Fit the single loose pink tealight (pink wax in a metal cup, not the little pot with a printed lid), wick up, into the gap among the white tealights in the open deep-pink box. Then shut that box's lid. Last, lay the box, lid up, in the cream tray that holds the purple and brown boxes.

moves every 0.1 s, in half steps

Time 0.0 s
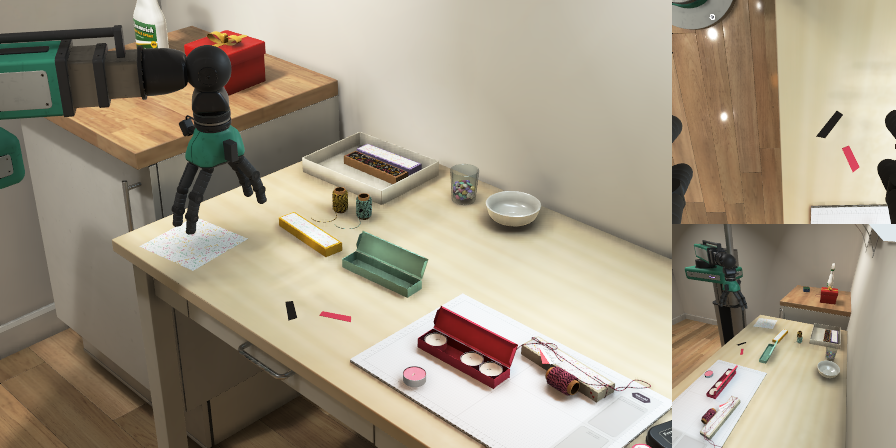C529 R447708631500600500573500568126t518426647i518574647m482574647r482426647e422647628

hold
R500504500
R500516500e500516500
R500532500e500532500
R500546500e500540500
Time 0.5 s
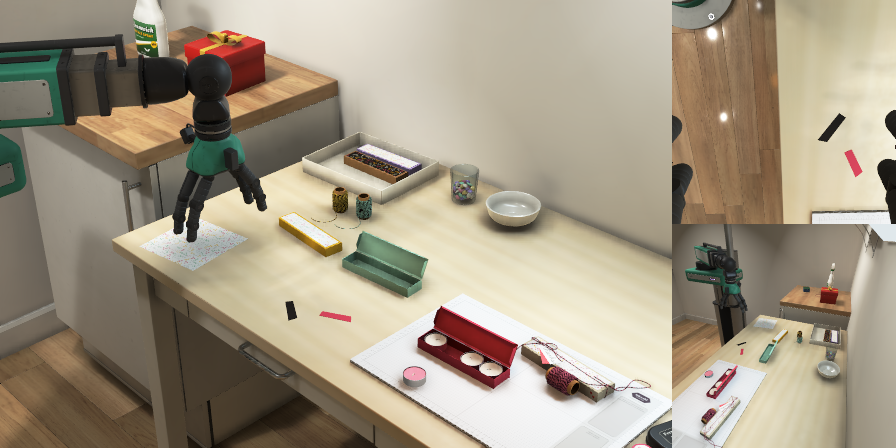C529 R447713630500600500573500568126t518426647i518574647m482574647r482426647e422650628

R500554500e500544500
R500556500e500544500
R500554500e500542500
R500556500e500542500
R500556500e500542500
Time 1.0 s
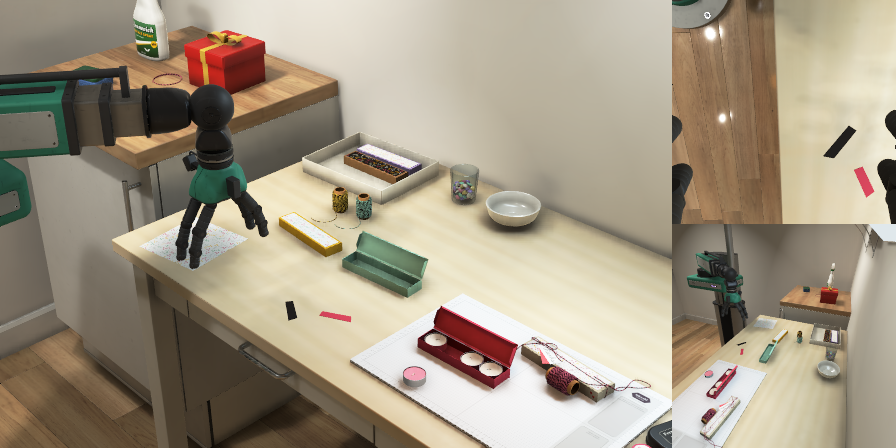C529 R447726630500600500573500568126t518426647i518574647m482574647r482426647e422663628

R500554500e500542500
R500548500e500542500
R500532500e500532500
hold
R500500500
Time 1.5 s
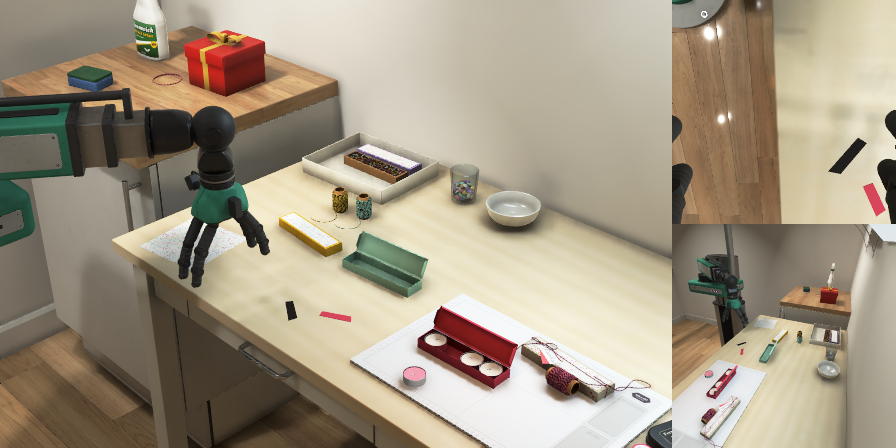C529 R447734630500600500573500568126t518426647i518574647m482574647r482426647e422672628

hold
hold
R516500488500510500500t500502500i500498500m500498500r500502500
R534500473500520500500t500511500i500489500m500489500r500511500
R553502459500528500500t500512500i500488500m500488500r500512500
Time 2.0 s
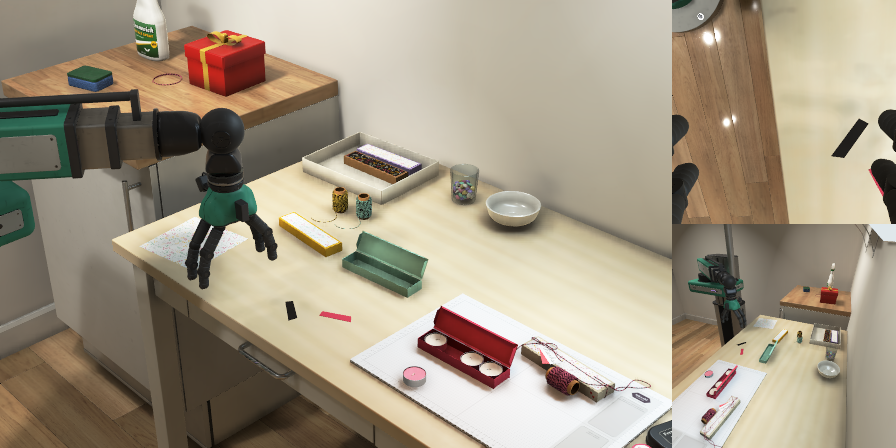C529 R452734626500600500580500560117t518434647i518566647m482566647r482434647e426672625

R561500453500534500500t500510499i500489499m500489499r500511499
R565500451500536500500t500507499i500490499m500490499r500510499
R563500451500536500500t500505500i500489500m500489500r500511500
R561500451500536500500t500505500i500488500m500488500r500512500
R563500451498536500500t500506500i500488500m500488500r500512500
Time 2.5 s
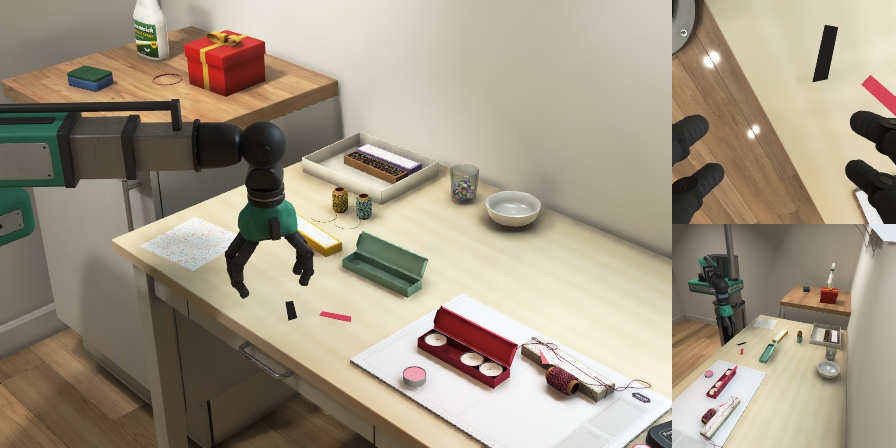C529 R470734613500600501596500529088t518445646i518549647m482549647r482451647e443672614

R563500451498536500500t500508500i500488500m500488500r500512500
R563500453500536498500t500509500i500495500m500495500r500505500
R563500453500536498500t500509500i500496500m500496500r500504500
R563500453498536500500t500509500
R563502453498534500500t500500501i500493499m500493499r500507499
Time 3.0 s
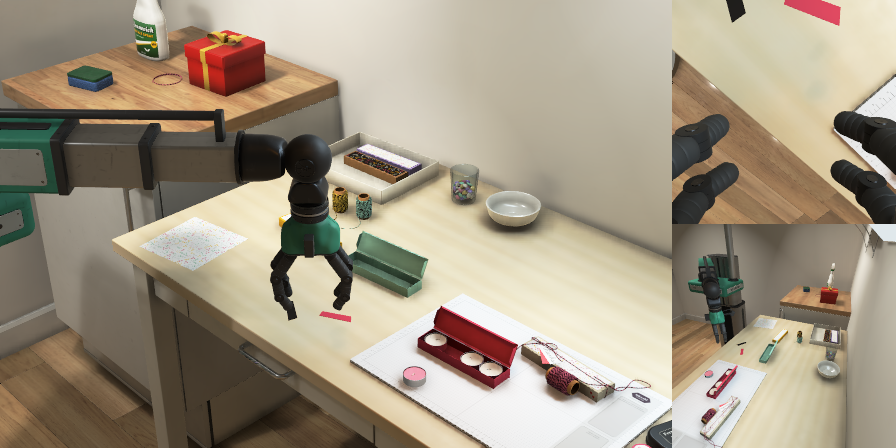C529 R487734599500600500600500494066t518458647i518540646m482540646r482460646e461672602

R561500455500534500500t500509499i500480497m500480497r500520497
R561500455500536500500t500504500i500496500m500496500r500504500
R563500455500536500500t500502500i500506501m500506501r500494501
R563500455500536498500
R563500455500536498500t500499500
